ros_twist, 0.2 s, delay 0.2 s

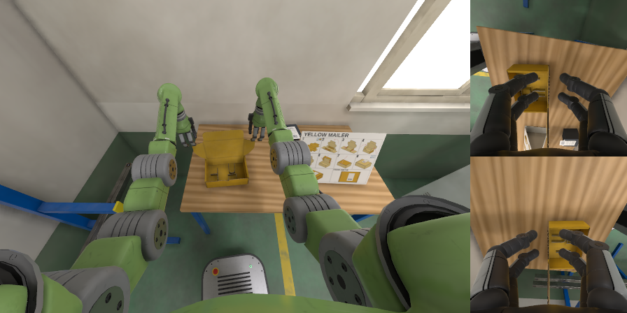R 670 -182 237, 0 10 -99, -100 0 0, 34, tips 18 -25 146, 18 25 146, -18 25 146, -18 -25 147. L 676 144 237, 0 -11 -99, 100 -2 0, 34, tips 19 25 147, 18 -25 147, -18 -25 147, -18 25 147. Base. Head -7 53. Camera 110 -9 822, 60 -7 -80, -12 -99 0

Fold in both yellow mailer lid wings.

right_twist: {linear: {x: -0.006, y: 0.024, z: -0.092}, angular: {x: 0.00, y: 0.05, z: 0.00}}
right_gripper: {position: 0.032}
right_thumb: {thumb_x: 0.000, thumb_y: 0.006, thumb_z: 0.000}
right_index: {index_x: 0.000, index_y: -0.009, index_z: 0.000}
right_middle: {middle_x: 0.000, middle_y: -0.012, middle_z: 0.000}
right_ring: {ring_x: 0.000, ring_y: 0.012, ring_z: 0.000}
left_twist: {linear: {x: 0.002, y: -0.035, z: -0.095}, angular: {x: 0.01, y: 0.06, z: 0.04}}
left_gripper: {position: 0.030}
left_thumb: {thumb_x: 0.000, thumb_y: -0.013, thumb_z: -0.003}
left_index: {index_x: 0.000, index_y: 0.018, index_z: -0.005}
left_middle: {middle_x: 0.000, middle_y: 0.017, middle_z: -0.004}
left_ring: {ring_x: 0.000, ring_y: -0.021, ring_z: -0.004}
cmd_vel: {linear: {x: 0.000, y: 0.000}, angular: {z: 0.00}}
head: {pan: 0.00, tilt: 0.00}
